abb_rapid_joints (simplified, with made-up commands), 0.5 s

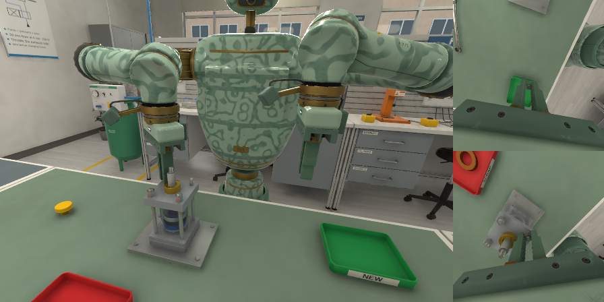R joints 99 27 -93 95 122 -106 145, 506 -105 138, 0 -1 -100, -68 -73 1, 13. L joints 96 40 -81 105 130 -120 18, 487 174 181, 0 0 -100, -100 -3 0, 12. Torso joints 287. Base. Camera 857 106 351, -91 -21 -37, -23 97 2
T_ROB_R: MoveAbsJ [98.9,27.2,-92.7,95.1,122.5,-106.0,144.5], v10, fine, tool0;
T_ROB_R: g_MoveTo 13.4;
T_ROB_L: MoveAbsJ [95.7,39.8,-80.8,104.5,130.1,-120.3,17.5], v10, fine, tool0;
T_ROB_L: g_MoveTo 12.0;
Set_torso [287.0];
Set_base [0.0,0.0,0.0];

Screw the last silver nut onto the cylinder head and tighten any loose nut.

T_ROB_R: MoveAbsJ [99.0,27.2,-92.6,95.1,122.7,-106.1,144.2], v10, fine, tool0;
T_ROB_R: g_MoveTo 26.3;
T_ROB_L: MoveAbsJ [95.7,39.7,-80.8,104.5,130.0,-120.3,17.5], v10, fine, tool0;
T_ROB_L: g_MoveTo 0.0;
Set_base [0.1,0.1,0.0];
